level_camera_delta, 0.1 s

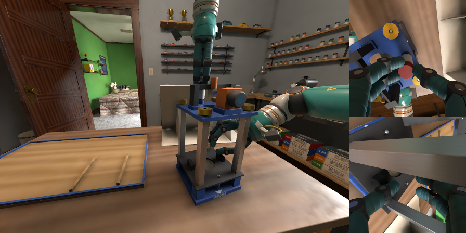R 127 187 307, -81 58 4, -58 -81 3, 22, tips 0 -20 146, 12 19 146, -12 19 146. L 73 1 342, 0 100 0, 19 0 98, 12, tips 0 15 144, 12 -12 145, -12 -17 146. Base. Head 19 17. Camera 285, 0 30 96, 100 0 0

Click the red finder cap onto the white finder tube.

R500501500500500500503t500498501i500500500m500500500 L500504500500500500488t500477488i500517493m500521491 B500500500
